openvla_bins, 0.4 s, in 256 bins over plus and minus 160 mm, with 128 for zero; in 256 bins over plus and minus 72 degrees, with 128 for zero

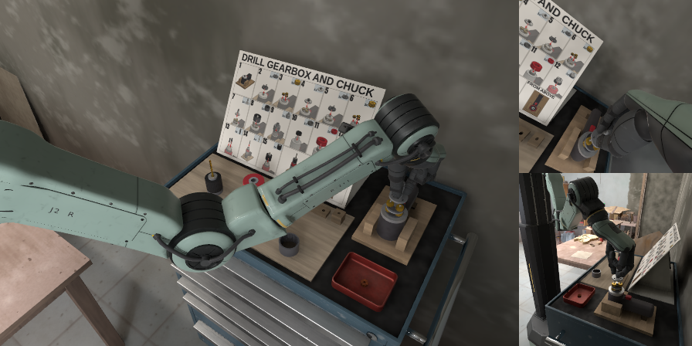R 287 30 766, 5 74 67, 67 -52 53, 2, tips 20 46 149, 31 66 150, 8 66 150, -13 50 73. Base. Camera 711, -5 -74 -67

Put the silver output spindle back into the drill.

128 134 134 128 128 128 0 128 128 128 128 128 128 128 128 128 128 128 128 128 128 128
